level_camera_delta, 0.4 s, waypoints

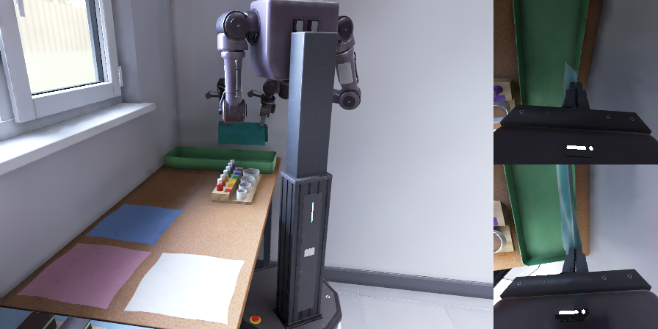R 79 383 1750, -17 92 36, 12 -34 93, 2. L -109 383 1773, -6 94 34, 11 -33 94, 2. Base. Camera 606, 0 33 95, 100 -1 0

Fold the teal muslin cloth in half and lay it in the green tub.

R499499498500500500501 L499499498500500500501 B504496491
